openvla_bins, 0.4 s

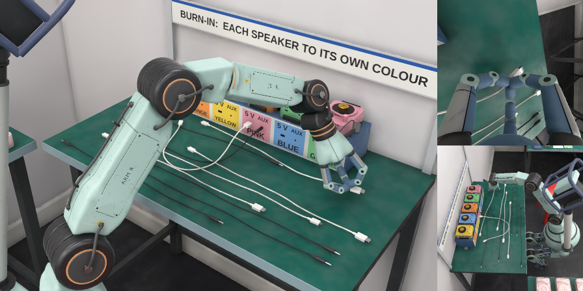R 315 101 1296, 45 84 28, 2 31 -95, 1, tips 0 -9 132, 6 3 131, -8 5 132. Base. Camera 828, 1 -84 -54

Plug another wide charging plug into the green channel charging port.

107 106 127 129 121 125 0 128 128 128 128 128 128 128 128 128 128 128 128
